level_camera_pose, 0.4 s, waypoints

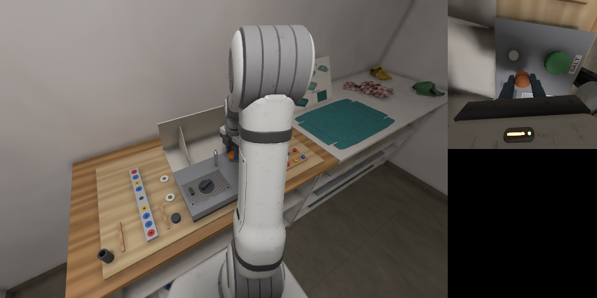R 36 541 541, -1 100 0, 67 1 -75, 33. Base. Camera 660, 0 69 73, 100 0 0
R509635385499600500567501425033 B500500500

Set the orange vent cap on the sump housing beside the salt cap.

R513636395500600501567501425022
